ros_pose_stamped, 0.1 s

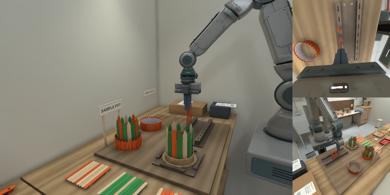R 442 76 138, 0 -1 -100, -99 -12 0, 1. Camera 110 801 363, 61 -76 -21, -78 -62 -4
pose: {position: {x: 0.4419, y: 0.0764, z: 0.1376}, orientation: {x: 0.749, y: -0.662, z: 0.004, w: 0.001}}
gripper: {position: 0.0009}

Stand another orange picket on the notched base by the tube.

pose: {position: {x: 0.4419, y: 0.0765, z: 0.1485}, orientation: {x: 0.750, y: -0.662, z: 0.004, w: 0.001}}
gripper: {position: 0.0000}
